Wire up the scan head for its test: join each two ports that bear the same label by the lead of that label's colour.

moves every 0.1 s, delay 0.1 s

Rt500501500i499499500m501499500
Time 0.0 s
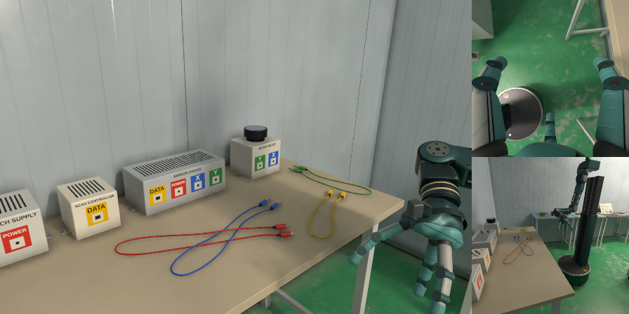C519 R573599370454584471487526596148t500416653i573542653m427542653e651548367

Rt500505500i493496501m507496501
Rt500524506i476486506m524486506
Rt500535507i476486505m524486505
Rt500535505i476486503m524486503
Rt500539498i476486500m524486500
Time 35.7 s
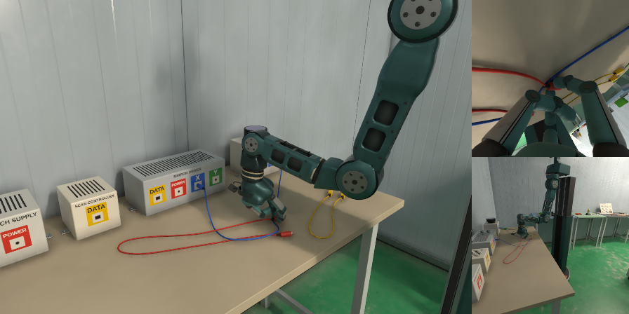C519 R529622466549585518579448531021t500529605i513507650m489506649e570572426

R497461499503489502500
R493458499505479503500
R487464499508475505500
R482473501510475506500
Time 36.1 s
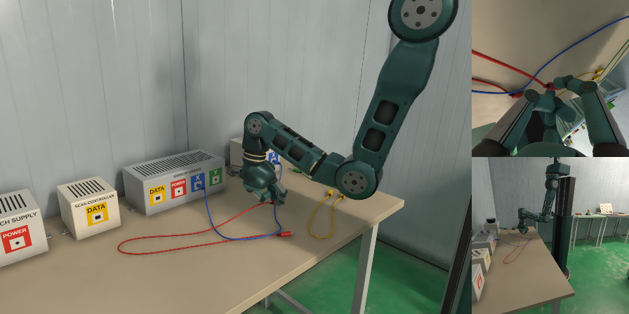C519 R527607466542586530575448541021t500529605i513507650m489506649e569572425

R477483502509473504500
R473490504507472502500
R471495505506471500500
R472499505505471498500
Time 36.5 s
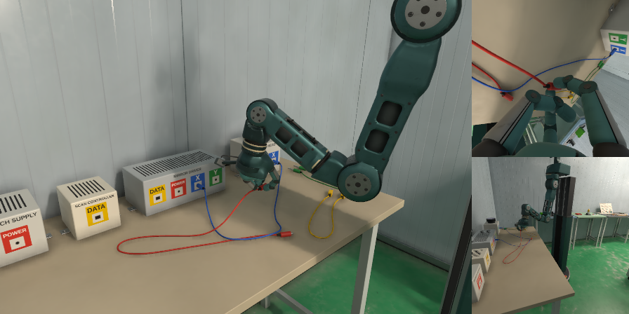C519 R517598467519582554557446562021t500529605i513507650m489506649e569572424

R473501505505471497500
R473501506505471497500
R473501506505471498500
R473501507504471498500
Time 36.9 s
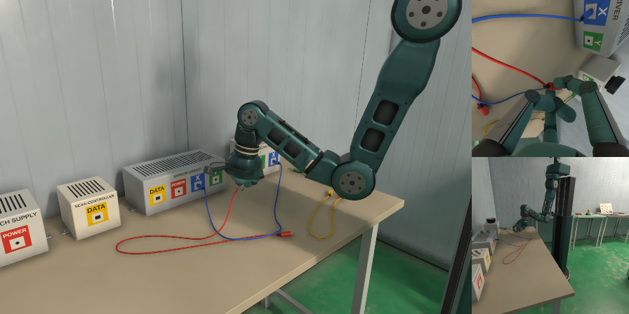C519 R502598470493577564520438576021t500529605i513507650m489506649e565571425

R473502508504471497500
R471503508504471496500
R469506509503471494500
R469510509501472493500
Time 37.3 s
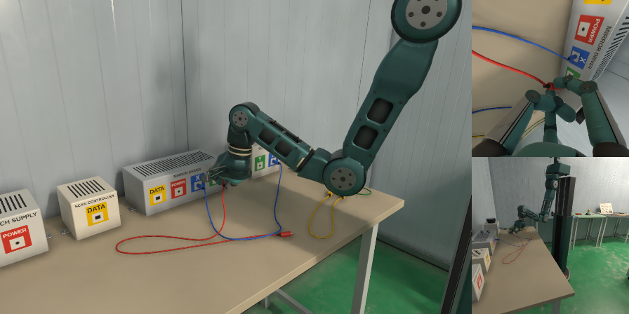C519 R491599473471574561488434574021t500529605i513507650m489506649e561570427

R473514508498476492500
R479516507497481492500
R485514504496488493500
R491511502496494494500
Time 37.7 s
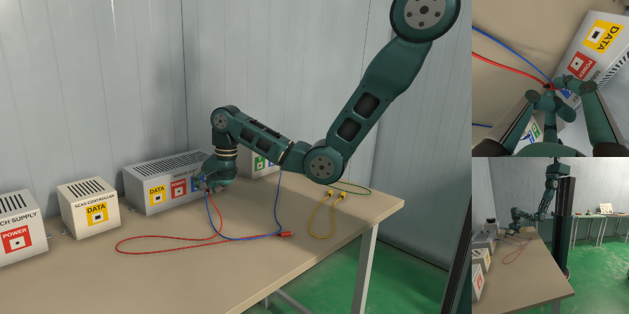C519 R479605476461579547454438564021t500529605i513507650m489506649e551565433

R496506501498498496500
R499502500
hold
hold
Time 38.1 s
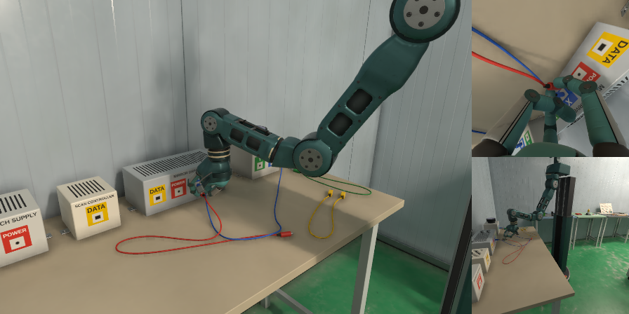C519 R476608476463583542447444564021t500529605i513507650m489506649e547563435

hold
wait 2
R493503500
R485505501500499499500
R479506503
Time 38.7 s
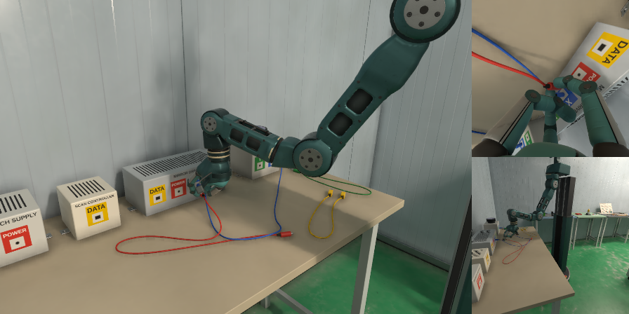C519 R475609476463583543447444564021t500529605i513507650m489506649e546562435

R477507506
R480505508
R485502509
R491501508
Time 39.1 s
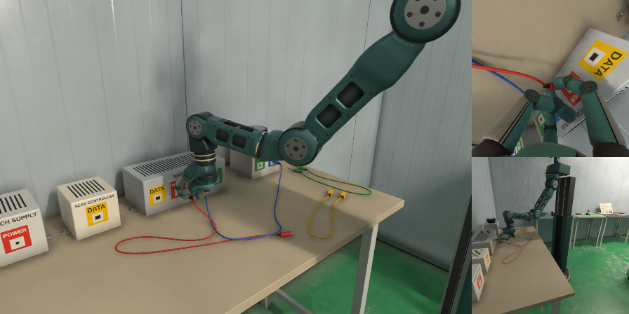C519 R466611479464583542446444563021t500529605i513507650m489506649e537556438

R494500507
R495500506
R495500506
R495500505
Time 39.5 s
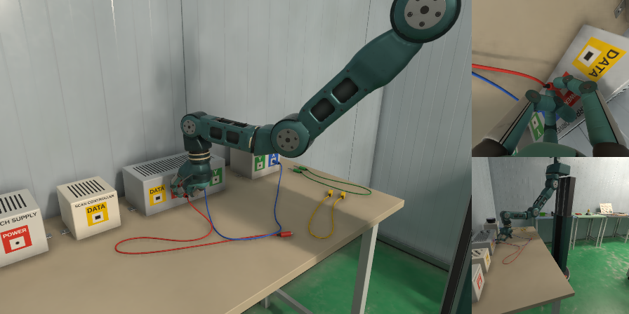C519 R462612482463583542446444563021t500529605i513507650m489506649e534553441

R496500505
hold
hold
hold
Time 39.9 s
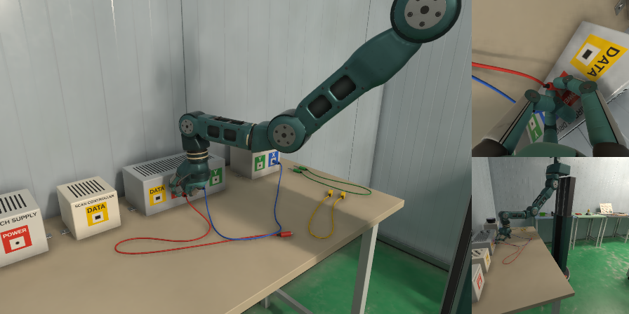C519 R461612483464583542446444563021t500529605i513507650m489506649e532551442

hold
R495499505
R492499508
R491499510
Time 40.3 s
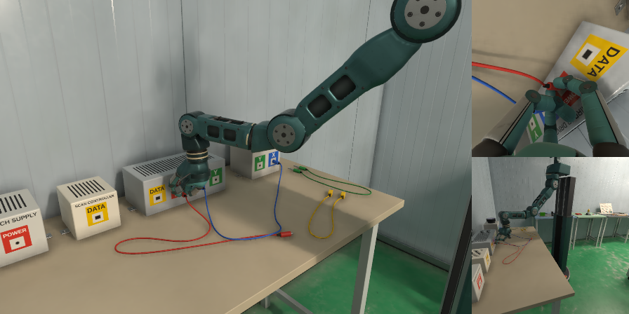C519 R461612484464583542446445563020t500529605i512507650m489506649e531550442

R490499511
R492500509
hold
R496499504t500500501
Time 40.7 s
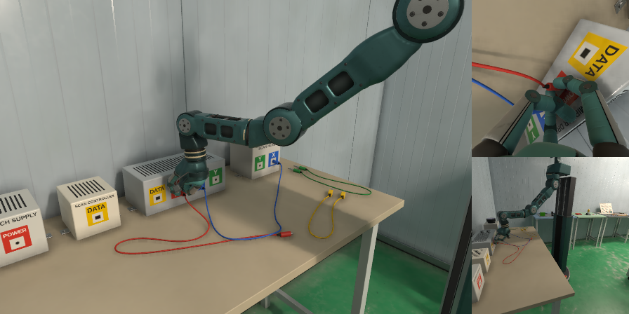C519 R460612485464584542446445564021t500529605i512507649m489506648e529547444

R500499499
R501499499
hold
R500499500
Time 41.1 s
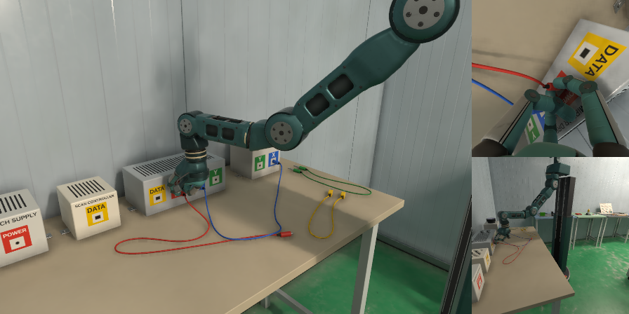C519 R460612485464583542446444563021t500529606i512507649m489506649e531550443

R500499500
Rt500500499i499499497m502499497
Ri509505498m491505498
Ri509505498
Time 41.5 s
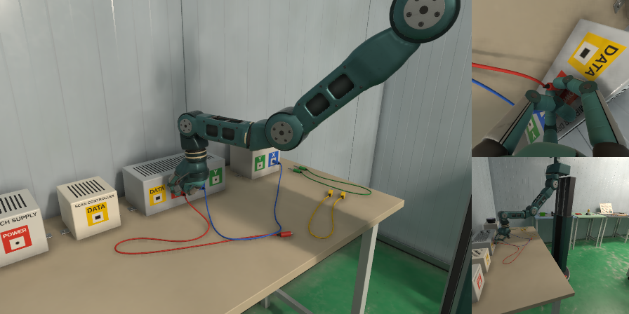C519 R460612485464583542446444563021t500529606i512507650m489506649e531549443

Ri509505498m491505498
Rt500500501i507504502m491505502
Ri502501504m496502504
Ri499499504m501500504
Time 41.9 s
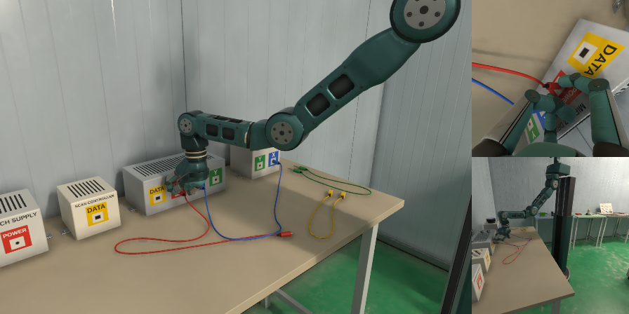C519 R460611485463583542446444563035t500529605i522512647m480512646e531549443

Ri497498503m502499504
hold
hold
hold
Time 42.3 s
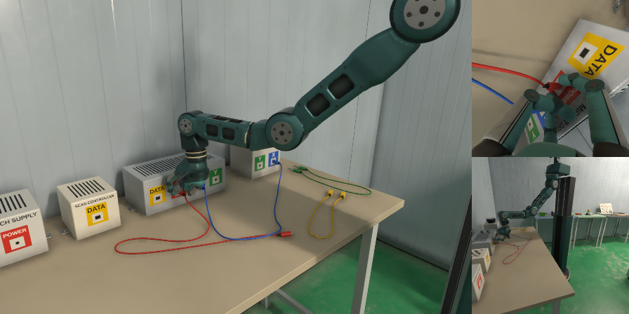C519 R460611484463583542446444563035t500529606i521512652m479512652e531550443

R504486495
R510473491501501500500
R522472488503506504500
R532476488505511508500
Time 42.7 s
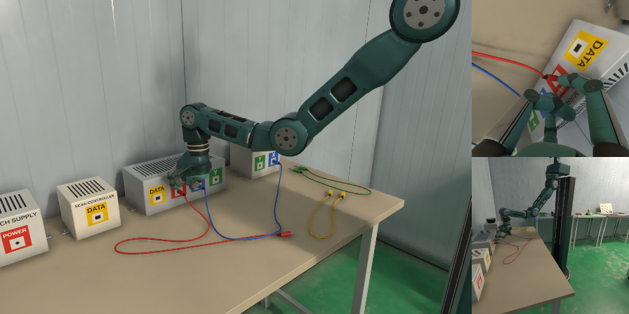C519 R463604482463582544448443563034t500529606i520512652m479512652e533552441

R543484488505516509500
R553493489504521509500
R558499490503524508500
R558501491501526507500
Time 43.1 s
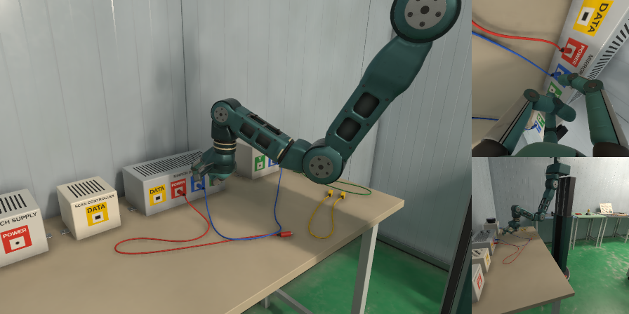C519 R483598478466574558474433570035t500529606i520512652m479512652e551566432

R557501491499527506500
R557500491498528505500
R556500491497529505500
R556500492496530504500
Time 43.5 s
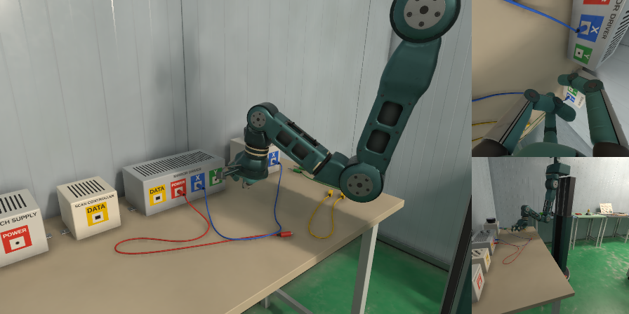C519 R509598474486573567510434574034t500529606i520512652m479512652e571572423

R556500493496531504500
R557500493496531503500
R557499493496531503500
R556499494496531503500
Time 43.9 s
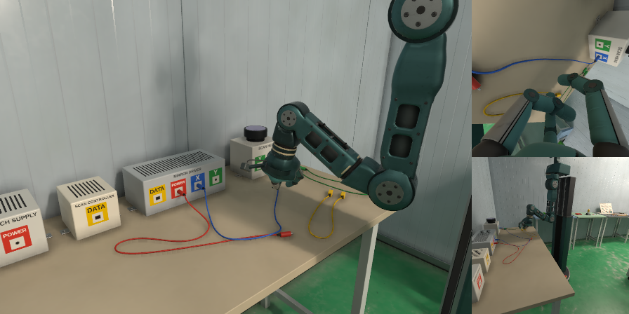C519 R535598471512577562547440565034t500529606i520512652m479512652e585574417

R556499495496531502500
R557499495497530501500
R557500495498529500500
R557500495498529500500
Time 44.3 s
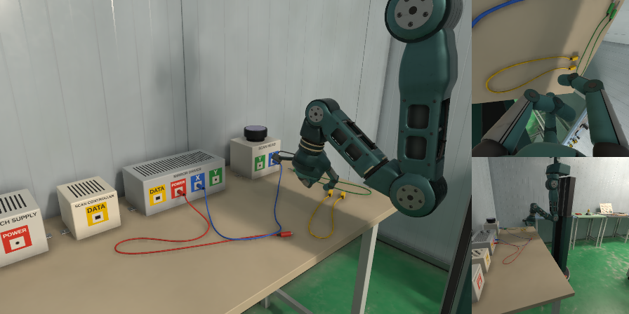C519 R561598468534581547574446540034t500529606i520512652m479512652e594573408

R556500496498528499500
R557500496499526497500
R557501496500524496500
R557501496500522495500
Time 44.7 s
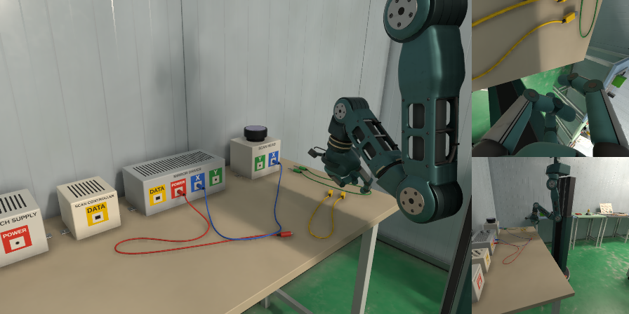C519 R586598466551582527583445508034t500529606i520512652m479512652e593571398

R549500497500517496500
R537500498501511498500
R522500499501506499500
R509500500
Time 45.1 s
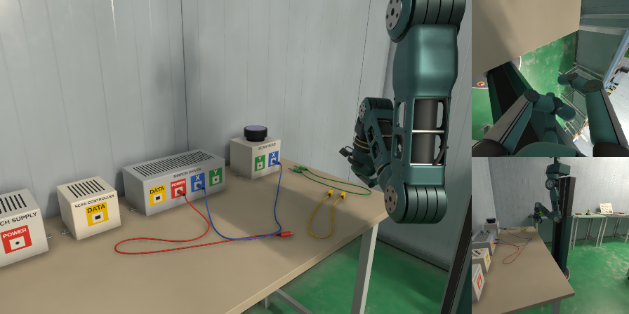C519 R606598464558580514581443488034t500529606i520512652m479512652e585571394

hold
hold
hold
hold
B498500502
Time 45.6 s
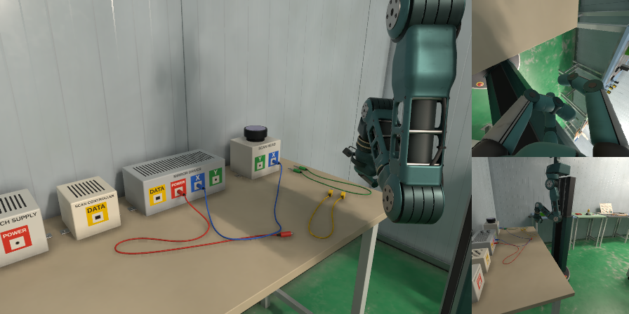C519 R607598464559580514581443488034t500529606i520512652m479512652e584571395

B491500511
B479500527
B467499543
B457498556
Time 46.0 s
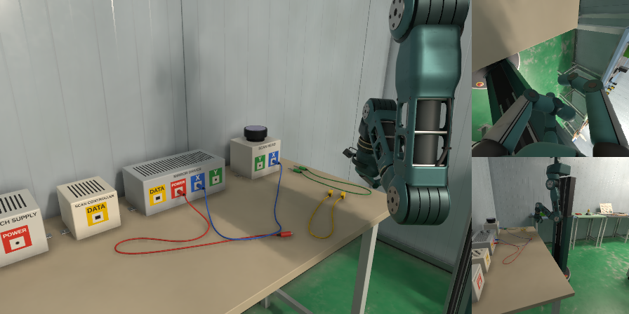C519 R607598463559579516581442491034t500529606i520512652m479512652e588571392

R503499498 B450497564
B446497567
R500500501 B447497565
B452497560
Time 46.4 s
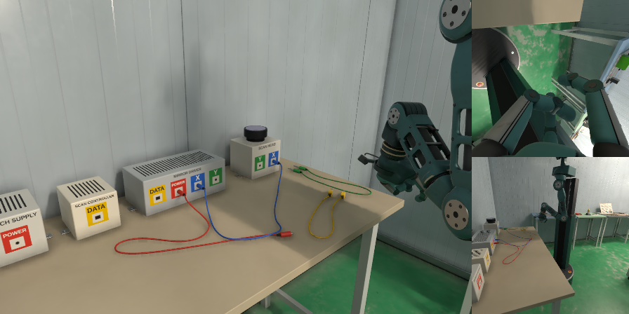C519 R618598452554580528581442508034t500529606i520512652m479512652e617571378

B459498552
B469499539
B482499523
B495499510
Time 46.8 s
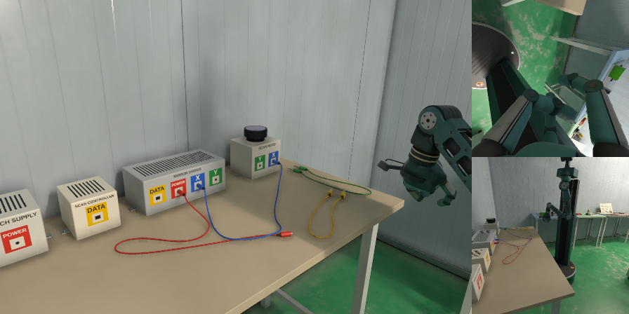C519 R626598447549580535580443519034t500529606i520512652m479512652e631571374

R497501501 B509500508
B522500519
B535500533
B546501545
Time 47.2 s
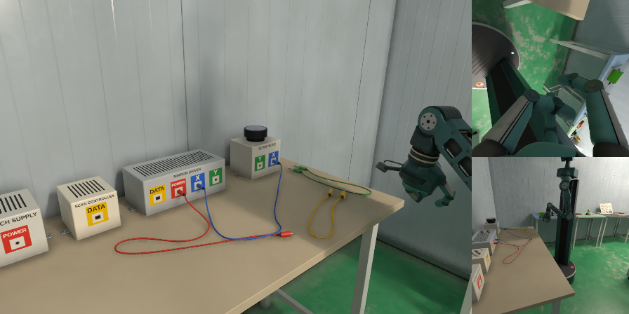C519 R619598447547580538579443523034t500529606i520512652m479512652e625571374

B554502555
B559503559
B562503560
B561503559
